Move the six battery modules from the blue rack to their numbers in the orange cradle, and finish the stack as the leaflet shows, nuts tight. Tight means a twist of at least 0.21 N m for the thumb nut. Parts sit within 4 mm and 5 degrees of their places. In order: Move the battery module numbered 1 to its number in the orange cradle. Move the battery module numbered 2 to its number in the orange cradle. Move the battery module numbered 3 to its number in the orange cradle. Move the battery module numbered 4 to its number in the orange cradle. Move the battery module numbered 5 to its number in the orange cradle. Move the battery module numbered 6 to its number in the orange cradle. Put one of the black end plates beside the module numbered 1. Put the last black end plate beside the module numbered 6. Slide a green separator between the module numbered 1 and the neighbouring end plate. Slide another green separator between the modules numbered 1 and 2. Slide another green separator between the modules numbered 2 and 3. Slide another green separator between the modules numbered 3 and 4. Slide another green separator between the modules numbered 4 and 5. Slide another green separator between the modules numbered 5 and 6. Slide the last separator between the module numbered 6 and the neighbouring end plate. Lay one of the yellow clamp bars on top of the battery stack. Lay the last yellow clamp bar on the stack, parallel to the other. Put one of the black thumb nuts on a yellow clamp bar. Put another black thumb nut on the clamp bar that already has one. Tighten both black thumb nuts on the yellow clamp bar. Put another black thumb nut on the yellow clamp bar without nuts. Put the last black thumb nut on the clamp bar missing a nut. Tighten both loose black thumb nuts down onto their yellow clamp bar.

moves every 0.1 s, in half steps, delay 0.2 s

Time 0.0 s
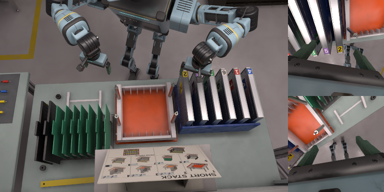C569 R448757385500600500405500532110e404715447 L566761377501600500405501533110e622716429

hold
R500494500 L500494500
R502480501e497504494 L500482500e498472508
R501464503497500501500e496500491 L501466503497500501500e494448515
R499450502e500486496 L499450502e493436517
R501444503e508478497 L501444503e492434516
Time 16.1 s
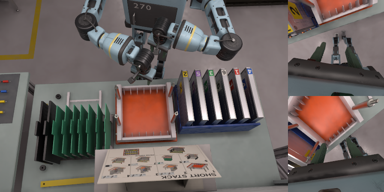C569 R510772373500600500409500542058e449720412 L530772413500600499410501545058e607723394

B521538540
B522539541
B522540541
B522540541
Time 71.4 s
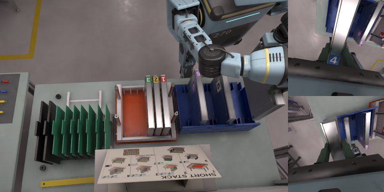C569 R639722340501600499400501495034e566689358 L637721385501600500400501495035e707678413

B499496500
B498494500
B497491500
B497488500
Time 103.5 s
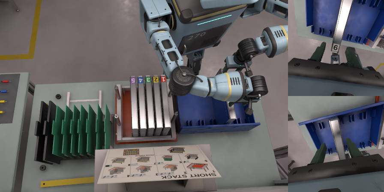C569 R620773345502600500400502495057e543716350 L619772389501600499400501495058e689697410

R493532505 L495532506
R493548505 L494548508
R495558506 L492558507502500501500
R495560504 L494560503
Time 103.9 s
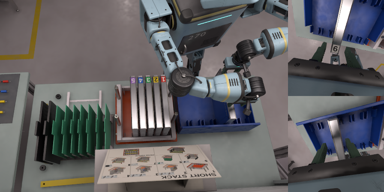C569 R619779346502600500400502495053e542719349 L618779390501600499400501495054e688701408

R498556504 L497556501
R499546502 L499546502
R502534501 L500534500e493514492
R500520500 L500520500
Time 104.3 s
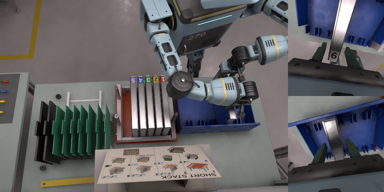C569 R619791346502600500400502495053e542726349 L617791390501600500400501495054e687709405

hold
hold
R500500500500500500460 L502500501500500500460
R500500500500500500460 L502500501500500500460
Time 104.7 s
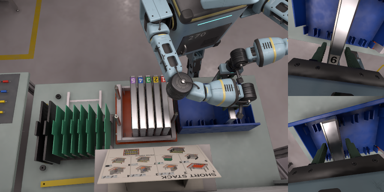C569 R619793346502600500400502495053e542727349 L617793390501600500400501495054e686709404

R500500500500500500460 L500500500500500500460
R500500500502500501465 L500500500500500500465
R500498500 L500498500
R500490500e502486501 L500490500
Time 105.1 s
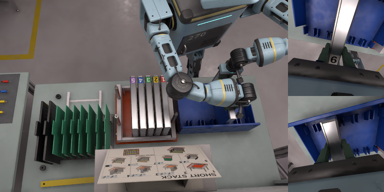C569 R619793346502600500400502495034e542727349 L617793390501600500400501495035e686709404

R500480500 L500480500
R500464500 L500462500
R500444500 L500446500
R499426502 L499418502
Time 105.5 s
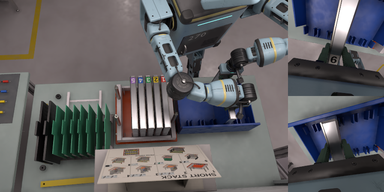C569 R619792346501600501400501495034e542726349 L617791390500600501400500495035e687708404

R498406504498498499500 L498408504
R499394502 L497398501
R500388500 L498396499496500498500
R499386502e499442506 L499390502e500442525
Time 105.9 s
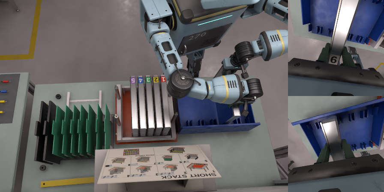C569 R619775346501600500400501495035e541717349 L617774390500600500400500495035e688699409

R499384502e503440508 L499388502e501444528
R499384502e505440512 L499388502e500446530
R499386502e506442514 L499390502e498450530
R499386502e507442517 L498390499e493454530
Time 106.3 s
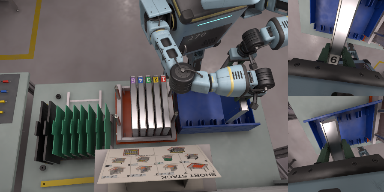C569 R619752346501600500400501495034e542705350 L617751390501600500400501495035e689688414

R497388501e508444520 L497394501e491456525
R494402499e504452518 L494406499e487464520
R488418493e499462515 L488422493e482468509
R476434485e486470509 L476438485e471474499
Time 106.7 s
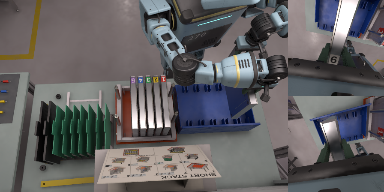C569 R618731346501600500400501495034e543695354 L617730390501600500400501495035e687679419

R466450478e475470505 L465454477e464480488
R455468470e462472500 L455470470e455486478
R451480468e457482496 L451482468e452492475
R458486473e463494494 L456488472e458496478
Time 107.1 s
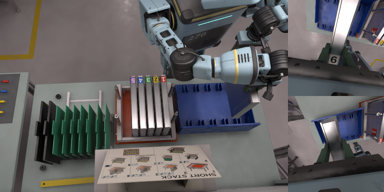C569 R612722341502600500400502495034e538689355 L610722386501600500400501495035e679674416

R467486481e473498495 L467490481e467496485
R484488492e485498499 L484490492e482498495
Re497500501 Le493498501
R502488505
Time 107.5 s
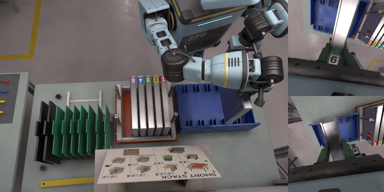C569 R605722336501600499400501495034e532689353 L603722380501600500400501495035e673674412

hold
hold
hold
R497488505 L496490503
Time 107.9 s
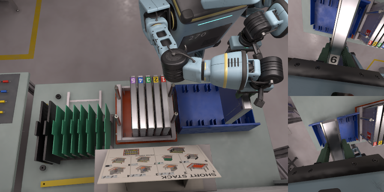C569 R605722336502600500400502495034e532689353 L603722381501600500400501495035e673674412

R496488507 L496490507
L497490505
hold
hold
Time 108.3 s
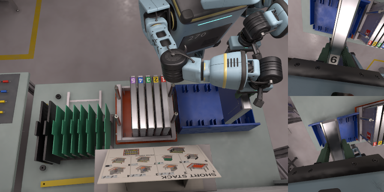C569 R605722336502600499400502495034e532689353 L603722381501600500400501495035e672674412

hold
B500499500
B499497500
B498494500
B497490500
B496487500
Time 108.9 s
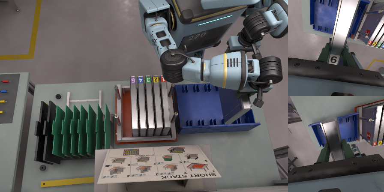C569 R604723336501600499400501495034e531689353 L602722381501600500400501495035e671674412

B495485500
B494482500
B494480500
B493477500
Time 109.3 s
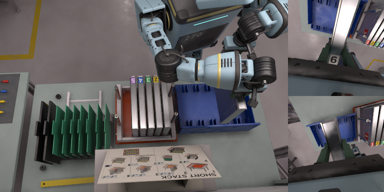C569 R598722336502600500400502495034e524689353 L596722381501600500400501495035e664674411

B492475499
B492473499
L495488504 B491471500
B490468500
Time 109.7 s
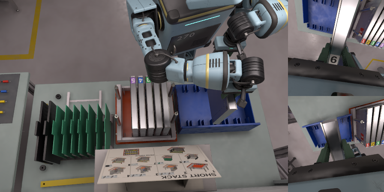C569 R587723336502600500400502495034e513689353 L585722380501600500400501495035e653674411

B490466500
B489465500
B489464500
B488463499
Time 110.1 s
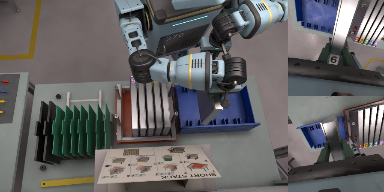C569 R573722335502600499400502495034e498689352 L571722380501600500400501495035e638674410

B488462499
B488461500
B488460500
B488460500
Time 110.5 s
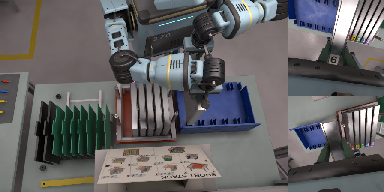C569 R555723335501600500400501495034e480689352 L554722379501600500400501495035e621674410

B487459500
B488460500
B488461499
B488462499
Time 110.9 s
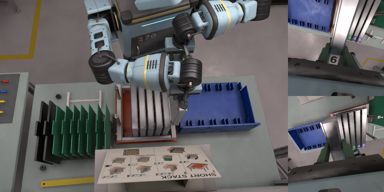C569 R537723334501600500400501495034e462689351 L535722379501600500400501495035e603674409

B488462500
B488462500
B489464500
B490466499
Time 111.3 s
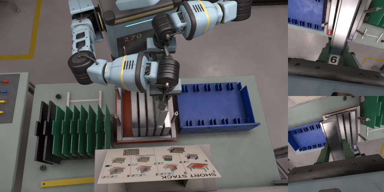C569 R520723334501600500400501495034e445689351 L518722378501600500400501495035e585674409

B490468499
B490469500
B491471500
B492473500
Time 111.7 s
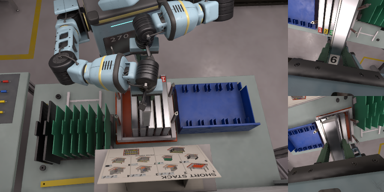C569 R504723333501600500400501495034e430689351 L502722378501600500400501496035e570674408

B492475500
B493478500
B494481500
B495483500
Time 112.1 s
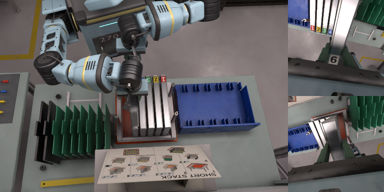C569 R492723333502600500400502495034e418689350 L490722377501600500400501495035e559674408

B496485500
B497489500
R500486504 B497492500
B498495500
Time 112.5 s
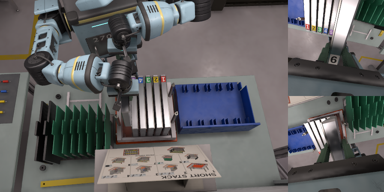C569 R485722333502600500400502495034e412689350 L483722377501600500400501495035e552674407

B499497500
hold
hold
R500504500 L500504500500500500500
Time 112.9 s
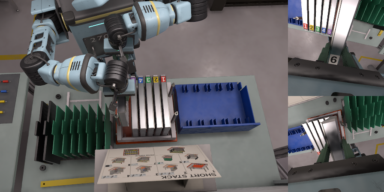C569 R483722333502600499400501495034e410689350 L481722377501600500400501495035e551674408

R500520500 L500520500
R500532500500500500500 L501532498
R498534499 L498534499
R499544502 L499544502
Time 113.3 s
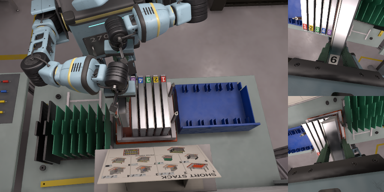C569 R483727332502600500400502495034e409693349 L481727377501600500400501495035e552677406

R498558504 L498558504
R498574504e490538488 L500572504e502530483
R498582504e490540488 L499580502e501532480
R498580504e494540490 L499580502e500534479
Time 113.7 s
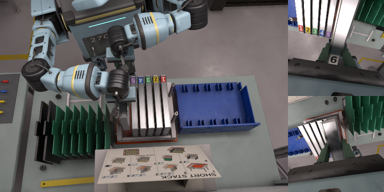C569 R483741332502600499400502495034e407700346 L481741376501600500400501495035e553683402

R500576504e497538492 L500576504e497534480
R500562504e500530496 L500562504e495528484
R500552504e500526496 L500550504e494524486
R498538504e501520498 L500538504e495520488
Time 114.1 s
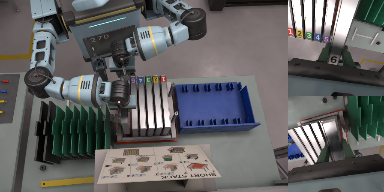C569 R483761331502600499400502495034e406710344 L481761376501600500400501495035e553691398

R498524504e503514499 L498524504e495514493
R498502504e502502501 L498504504e496502498
Re502496501 Le497496501
hold
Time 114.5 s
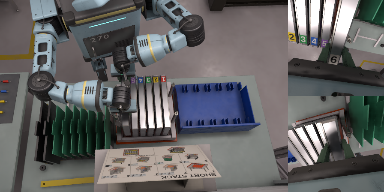C569 R483771331502600500400502495034e406714343 L481770376501600500400501495035e552695396

R500486504
L501488503
hold
R501486503 L501488503
L501486503
